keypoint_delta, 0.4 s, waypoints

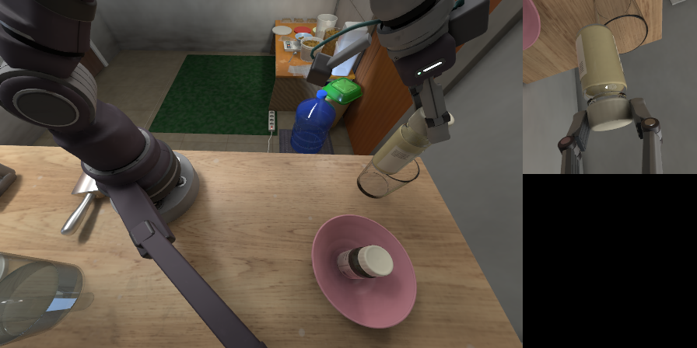R 202 143 168, 67 73 -10, 14 1 99, 38. Camera 1171, 0 85 52, 100 0 0

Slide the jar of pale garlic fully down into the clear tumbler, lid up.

R552511511511501564493500489
